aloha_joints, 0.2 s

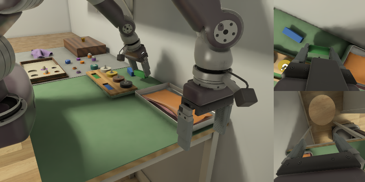R joints 30 36 3 98 1 42 -120, 436 -401 109, 1 1 -100, -100 1 -1, 94. L joints -8 38 32 64 -18 26 36, 613 136 52, 35 8 -93, 22 -98 0, 69. Torso joints 638. Base. Camera 116 -667 398, 46 78 -43, 86 -51 -1
[-0.148, 0.669, 0.555, 1.124, -0.306, 0.461, 0.622, 0.73, 0.518, 0.627, 0.058, 1.719, 0.013, 0.734, -2.093, 1.00, 0.638, 0.000, 0.000, 0.000]

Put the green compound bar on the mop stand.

[-0.121, 0.528, 0.566, 1.236, -0.263, 0.469, 0.537, 0.63, 0.518, 0.625, 0.058, 1.720, 0.013, 0.733, -2.093, 1.00, 0.638, 0.000, 0.000, 0.000]
